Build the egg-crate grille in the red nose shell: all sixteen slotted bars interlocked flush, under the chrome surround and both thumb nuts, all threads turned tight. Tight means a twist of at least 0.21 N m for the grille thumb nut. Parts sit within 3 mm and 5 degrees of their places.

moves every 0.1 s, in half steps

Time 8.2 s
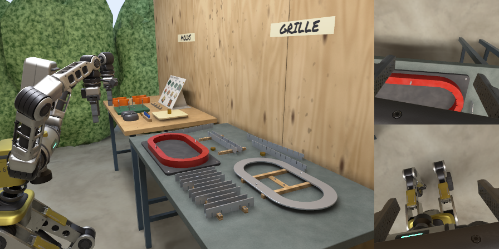C515 R410570537500600500524500403110e383541475 L404570613500600500476500597110e343540641

hold
R500496500 L500496500
R500484500e500484500 L500486500e500484500
R500470500e500468500 L500470500e500468500
R500458500e500458500 L500458500e500458500
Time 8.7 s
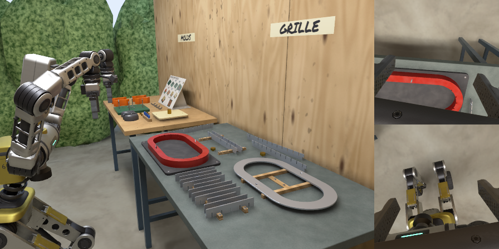C515 R410566537500600500524500403110e383537475 L404565613500600500476500597110e343537641

R500450500e500456502 L500448500e503456497
R500450500e500456502 L500450500e503456497
R500454500e500458502 L500454500e500458498
R500458500e500460500 L500458500e500460500
R500460500e500460500 L500460500e500460500
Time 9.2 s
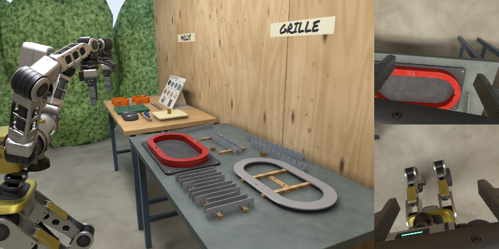C515 R410553537500600500524500403110e383526476 L404552613500600500476500597110e344525640

R500462500e500460498 L500462500e500460502
R500460500e500458500 L500460500e500458500
R500458500e500458500 L500458500e500458500
R500460500e500458500 L500460500e500458500
R500466500e500460498 L500466500e499460504
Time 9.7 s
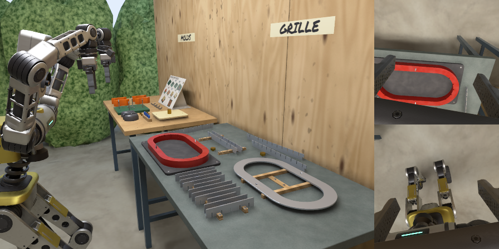C515 R410542537500600500524500403110e383514476 L404541613500600500476500597110e343514640

R500478500e501466494 L500478500e497466505
hold
hold
hold
hold
hold
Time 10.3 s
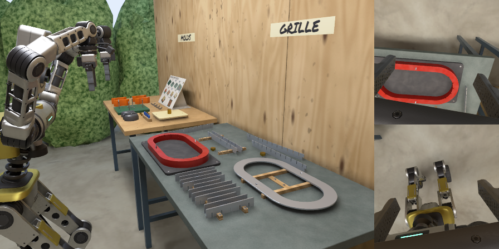C515 R410540537500600500524500403110e383510475 L404539613500600500476500597110e343509641

R500498500 B501500499
B505500492
B513500479
B523499465
L504500499 B532499453
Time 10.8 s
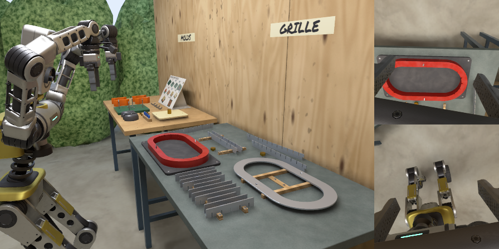C515 R415540532500600500516500401110e383510473 L416539608500600500484500599110e354509641

B538498443
R500500498 L502500498 B543497435
B546497429
B548497426
B548497427
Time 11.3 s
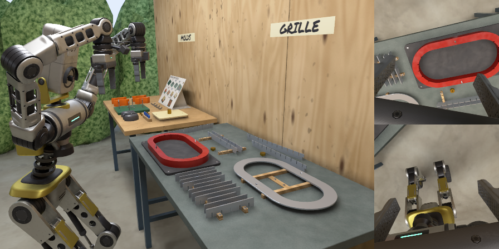C515 R432540512500600500490500400110e386510463 L452539585500600500510500600110e399509634

L500500498 B546497430
B542497436
B536498444
L498498502 B529499454
B521499466
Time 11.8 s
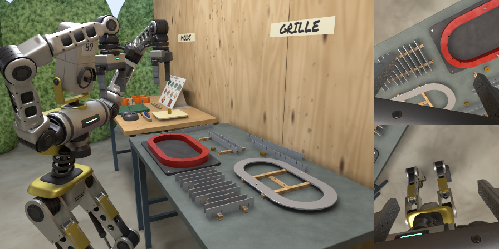C515 R441540493500600500469500405110e386510455 L477539560500600500531500595110e438509617

B513499480
R500500502 L497500503
hold
hold
hold
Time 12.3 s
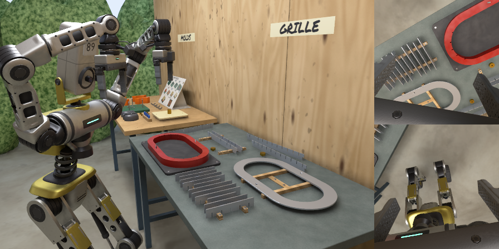C515 R442540491500600500467500405110e386510453 L479539557500600500533500595110e443509614

hold
hold
L502502500
L504504499498498502500
L509510498495494505500
L513514499492492508500e524518512
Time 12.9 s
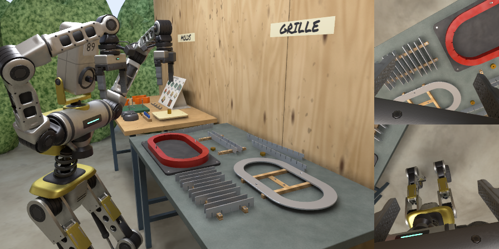C515 R442540491500600500467500406110e386510453 L480540557498600498531502595110e444510615

L516518500490490510500e533524516
L521522499489488512500e533528516
L525528500487484513500e537532519
L529532500484480517500e540540523
L532536503483478519500e541546526
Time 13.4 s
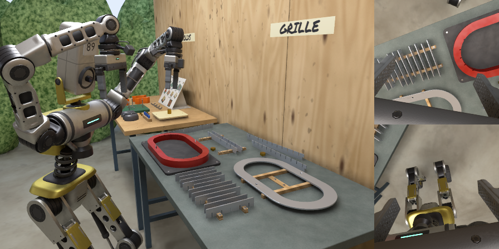C515 R442540491500600500467500406110e386510453 L486547557487598485516517597110e454518620

L536540506483474521500e541554528
L539544509482468525500e540560532
L542550514482464527500e537566535
L545554520481460529500e532572540
L545560529482456533500e525578545
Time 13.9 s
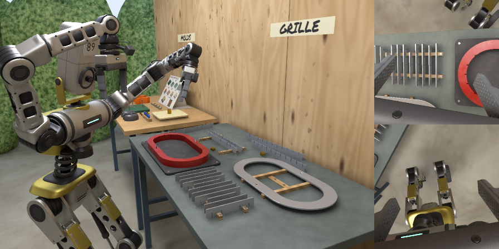C515 R442540491500600500467500406110e386510453 L497560560473589463480533592110e464535629

L545564537484452535500e518580545
L547568546488448536500e507584549
L547574554490444537500e499580549
L544578566491442539500e486578552
L540580577493438539500e477578554
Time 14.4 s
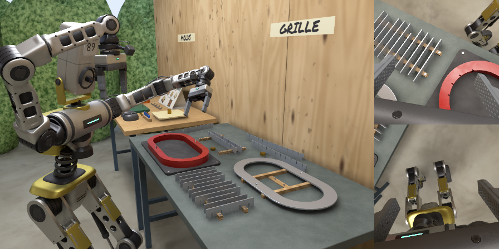C515 R442540491500600500467500406110e386510453 L509579574470572438428526565110e465558642

L535584588496436542500e463568555
L529584599501434541500e455554553
L522582610503434540500e449548552
Re500498502 L514580618505432540500e442540548
L508578627509430539500e437524543
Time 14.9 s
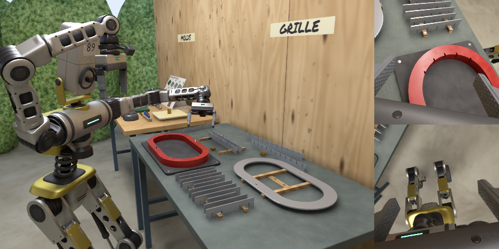C515 R442540491500600500467500406110e386510453 L516602602488564424401491508110e452573656

L502572634514430536500e435510541
L498566641519428535500
L493558646521428532500
L488550649524428530500e445488524
Re498496498 L486540651525430526500e453476518
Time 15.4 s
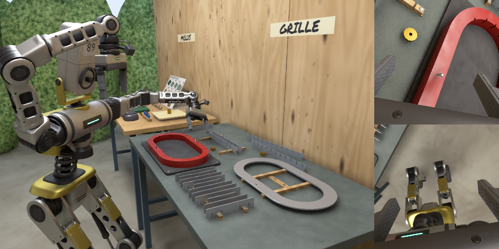C515 R442540491500600500467500405110e386510454 L515619641515577438427466441110e436573665

L482530650528432523500e460472511
L475520664534428522500e460466511
L471504655533434518500e464460506
L470494631528444513500e475460502
L471488617526450510500
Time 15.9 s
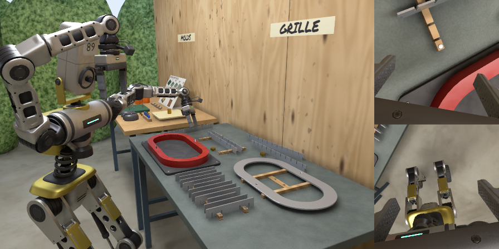C515 R442540491500600500467500406110e386510454 L509622680527592473479478405110e427564668

L470480606525456508500
L472476594523460505500e486468497
L475472581522466503500e491466496
L478472567520472503500e497472497
L481474555518478502500
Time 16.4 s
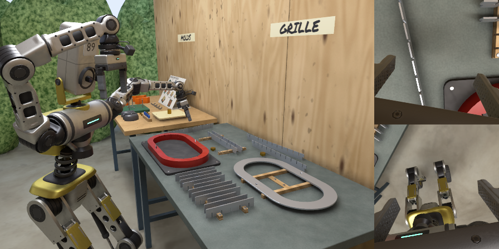C515 R442540491500600500467500405110e386510454 L501616704527596503515499401110e424556667

L486476544514482501500
L490480533510486500500
L493486523508490500500
L497492512
hold
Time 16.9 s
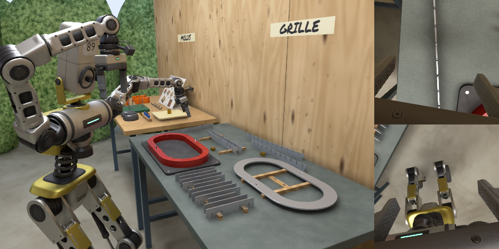C515 R442540491500600500467500406110e386510453 L499611712526595515527508404110e423553666

hold
hold
L500504500500498500460
L500514500498494500460
L498528498496490499460
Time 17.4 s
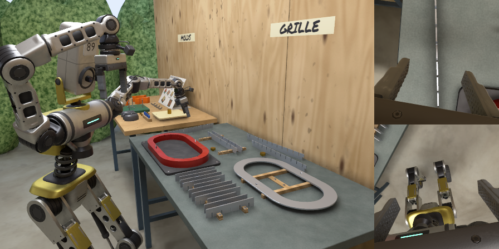C515 R442540491500600500467500406110e386510453 L499613712526596515529507405065e423554666

L498546500497484497460
L500562500495478497460
L500566500493476496486
L500562500495476497500
L500548500497482497500
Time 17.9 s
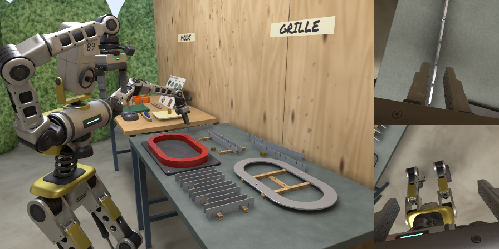C515 R442540491500600500467500406110e386510453 L499629712525596515548501412021e425557667

L500532500496490499500
L500514500498494500500
hold
hold
L498500500
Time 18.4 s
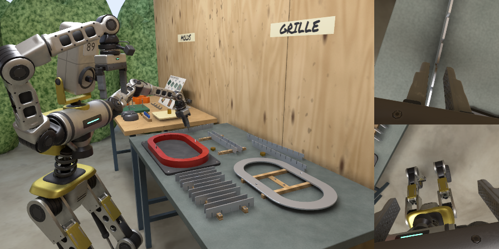C515 R442540491500600500467500406110e386510453 L499632712525596515551500414021e426559667

hold
L500500500
L502502500
L507516504
L511530507
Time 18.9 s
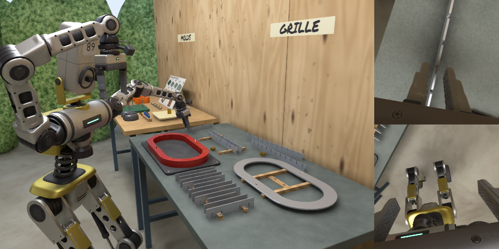C515 R442540491500600500467500406110e386510453 L500634712525596515551500414021e427560667

L513534505500502500500
L509530504
L503518503
hold
hold
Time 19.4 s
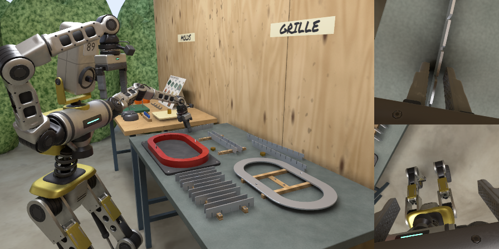C515 R442540491500600500467500406110e386510453 L501639713525596515551500414021e430565667

L500498500500500500479
hold
hold
hold
L500496500
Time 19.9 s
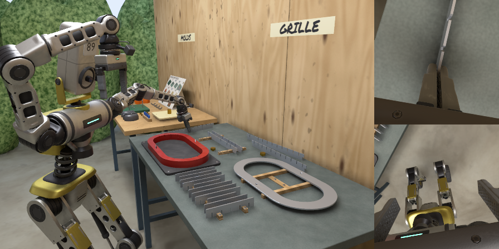C515 R442540491500600500467500406110e386510453 L501639713525596515551500414003e430565667

L500482500
L500462498500498500500
L496438489500494500500
L494426474500488500500
L487434450500478500500
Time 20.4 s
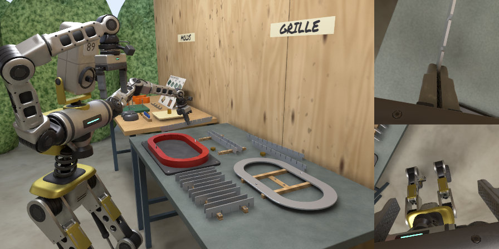C515 R442540491500600500467500406110e386510453 L500625709524595517557500418003e426557667

L481456430500470500500
L477476421500466500500
L478490419498464500500
L478498417498464500500
L478500419498464500500
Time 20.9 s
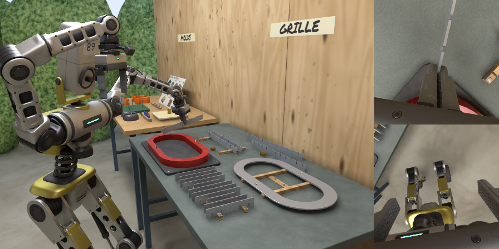C515 R442540491500600500467500406110e386510453 L494621687518595524580500440003e420540662

L476500418498464500500
L476500418498464502500e504468481
L478500419500464502500e508474481
L478500419500464500500
L476500417500464500500
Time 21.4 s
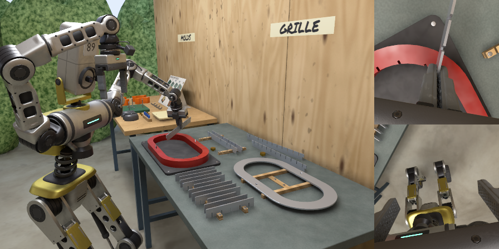C515 R442540491500600500467500406110e386510454 L488621665509595529596500470003e422531656

L478498419498464500500
L478500419498464500500
L476500417498464500500
L476500417500464502500
L478500419500464502500
